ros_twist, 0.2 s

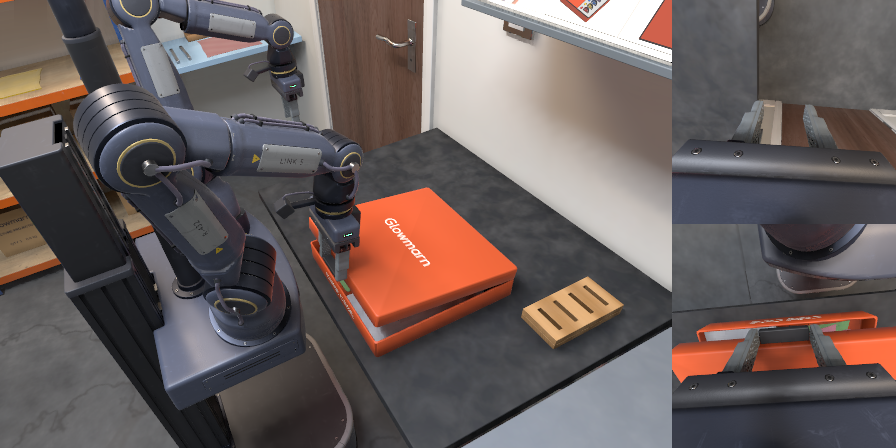R 225 -204 117, -13 1 -99, 1 100 0, 60. L 351 317 149, 0 0 -100, 0 100 0, 47. Base. Camera 28 -776 725, 26 71 -65, 90 -43 -10

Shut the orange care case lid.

right_twist: {linear: {x: -0.026, y: 0.001, z: -0.109}, angular: {x: -0.02, y: 0.22, z: 0.00}}
right_gripper: {position: 0.055}
left_twist: {linear: {x: 0.000, y: 0.000, z: 0.000}, angular: {x: 0.00, y: 0.00, z: 0.00}}
left_gripper: {position: 0.047}
cmd_vel: {linear: {x: 0.000, y: 0.000}, angular: {z: 0.00}}
